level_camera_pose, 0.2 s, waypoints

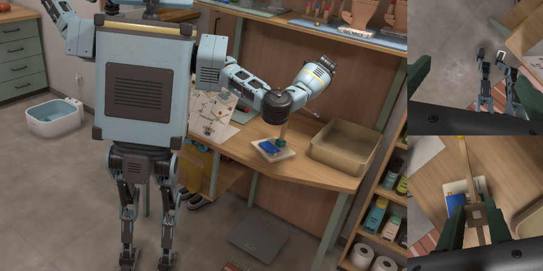R 453 627 1357, -22 88 41, 88 0 47, 27. L -397 542 1709, 0 100 0, 99 0 -10, 110. Base. Camera 900, 4 53 85, 100 -8 0
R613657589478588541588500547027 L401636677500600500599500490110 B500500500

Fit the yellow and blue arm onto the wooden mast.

R608657594478588542589500546020 L401635677500600500599500490110
